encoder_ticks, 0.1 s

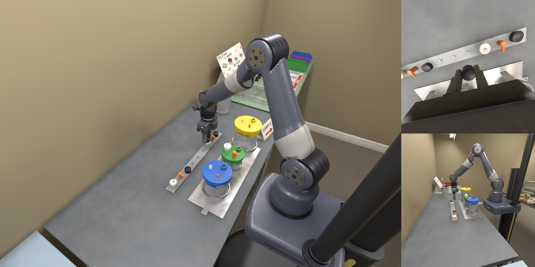R joints 18 41 91 0 48 -18, 487 -139 962, 0 0 -100, 0 -100 0, 30. Torso joints 582. Base. Camera 114 561 1636, 39 -67 -63, -86 -52 2
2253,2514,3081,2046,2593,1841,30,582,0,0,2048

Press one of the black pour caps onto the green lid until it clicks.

2265,2413,3145,2046,2632,1829,19,582,0,0,2048
